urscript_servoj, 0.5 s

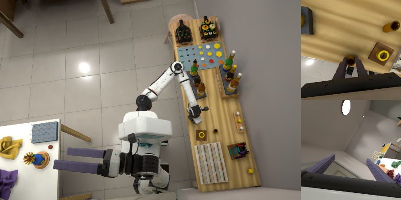R joints 156 -3 -14 31 10 69 -120, -105 -147 1023, -97 8 24, -20 36 -91, 128. L joints 94 51 -112 120 -98 72 98, 376 211 26, 0 0 -100, 48 -88 0, 31. Torso joints 311. Base. Camera 224 -209 1694, -10 33 -94, 99 0 -10
servoj([2.7225, -0.0581, -0.2512, 0.5418, 0.1663, 1.2053, -2.1010]) # right
rq_move(0) # right
servoj([1.6321, 0.8931, -1.9611, 2.0936, -1.7089, 1.2535, 1.7151]) # left
rq_move(193) # left
set_torso([0.311])
set_base([0.000, 0.000, 0.0000])

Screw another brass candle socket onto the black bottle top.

servoj([2.7220, -0.0578, -0.2513, 0.5430, 0.1663, 1.2047, -2.1009]) # right
servoj([1.8145, 1.0430, -1.9076, 2.1217, -1.5267, 1.4008, 1.5923]) # left
rq_move(255) # left
set_base([0.000, 0.000, -0.0002])
